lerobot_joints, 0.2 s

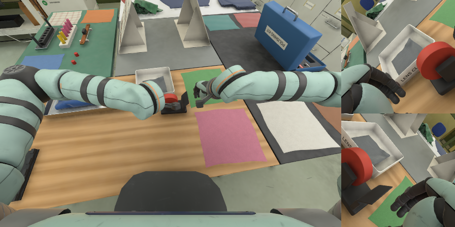R joints 74 61 -68 131 73 -91 102, 443 -109 945, 0 0 -100, 96 26 0, 25, tips 12 21 105, 17 58 105, 3 59 105. L joints 80 41 -73 130 99 -138 166, 406 76 939, -1 0 -100, -97 -26 1, 26, tips 13 -20 104, 18 -59 105, 3 -59 105. Torso joints 241. Base. Head 0 52. Camera 135 5 1350, 51 0 -86, 0 -100 0
{"right_j1.pos": 73.7, "right_j2.pos": 60.9, "right_j3.pos": -68.5, "right_j4.pos": 131.2, "right_j5.pos": 72.9, "right_j6.pos": -90.6, "right_j7.pos": 102.3, "right_grip.pos": 31, "right_thumb_x.pos": 12.3, "right_thumb_y.pos": 20.7, "right_thumb_z.pos": 104.8, "right_index_x.pos": 17.5, "right_index_y.pos": 58.2, "right_index_z.pos": 105.2, "right_middle_x.pos": 3.2, "right_middle_y.pos": 58.8, "right_middle_z.pos": 105.4, "left_j1.pos": 79.9, "left_j2.pos": 41.5, "left_j3.pos": -73.4, "left_j4.pos": 130.3, "left_j5.pos": 98.6, "left_j6.pos": -137.7, "left_j7.pos": 165.8, "left_grip.pos": 32, "left_thumb_x.pos": 12.8, "left_thumb_y.pos": -20.3, "left_thumb_z.pos": 104.5, "left_index_x.pos": 17.7, "left_index_y.pos": -58.8, "left_index_z.pos": 105.0, "left_middle_x.pos": 3.3, "left_middle_y.pos": -58.6, "left_middle_z.pos": 105.0, "t1.pos": 240.8, "forward.pos": 0.0, "left.pos": 0.0, "turn_left.pos": 0.0, "pan.pos": 0.0, "tilt.pos": 51.6}

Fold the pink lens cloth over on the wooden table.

{"right_j1.pos": 72.9, "right_j2.pos": 62.3, "right_j3.pos": -68.1, "right_j4.pos": 132.1, "right_j5.pos": 72.3, "right_j6.pos": -89.5, "right_j7.pos": 101.7, "right_grip.pos": 32, "right_thumb_x.pos": 12.4, "right_thumb_y.pos": 20.4, "right_thumb_z.pos": 104.9, "right_index_x.pos": 17.5, "right_index_y.pos": 58.8, "right_index_z.pos": 105.9, "right_middle_x.pos": 3.2, "right_middle_y.pos": 58.9, "right_middle_z.pos": 105.3, "left_j1.pos": 81.2, "left_j2.pos": 40.3, "left_j3.pos": -74.4, "left_j4.pos": 129.7, "left_j5.pos": 99.8, "left_j6.pos": -138.4, "left_j7.pos": 167.4, "left_grip.pos": 32, "left_thumb_x.pos": 13.0, "left_thumb_y.pos": -20.2, "left_thumb_z.pos": 104.5, "left_index_x.pos": 17.7, "left_index_y.pos": -58.9, "left_index_z.pos": 105.0, "left_middle_x.pos": 3.4, "left_middle_y.pos": -59.1, "left_middle_z.pos": 105.0, "t1.pos": 240.8, "forward.pos": -7.3, "left.pos": -28.6, "turn_left.pos": -1.8, "pan.pos": 0.0, "tilt.pos": 51.5}
